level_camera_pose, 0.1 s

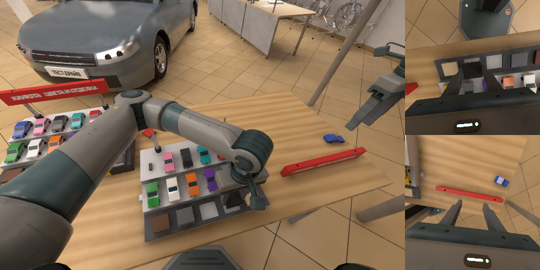R 513 359 371, 0 100 0, 96 0 30, 64. L 98 523 191, -1 100 0, -96 -1 -26, 55. Base. Head 0 48. Camera 597, 0 75 67, 100 0 0
R628590343500600500596500530064 L525631298499600500404499474055 B500500500 E500500

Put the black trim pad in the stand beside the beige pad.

L525638298500600500403500474045 E499500
